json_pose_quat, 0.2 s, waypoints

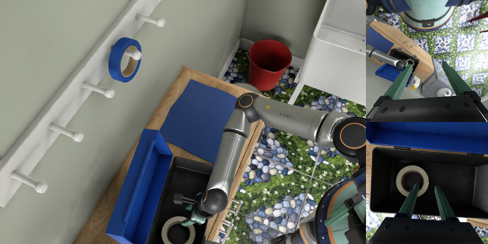R 462 -293 85, 28 -19 -94, -57 -82 0, 42. L 284 -20 615, 0 0 -100, 0 100 0, 80. Camera 568 -1 1208, -16 -48 -86, -95 33 -1
{"right": {"position": [0.462, -0.293, 0.085], "rotation": [0.050, 0.940, -0.295, 0.164], "gripper": 0.042}, "left": {"position": [0.284, -0.020, 0.615], "rotation": [0.000, 0.000, 1.000, 0.000], "gripper": 0.080}}

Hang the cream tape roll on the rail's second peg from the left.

{"right": {"position": [0.470, -0.297, 0.058], "rotation": [0.048, 0.940, -0.294, 0.166]}}
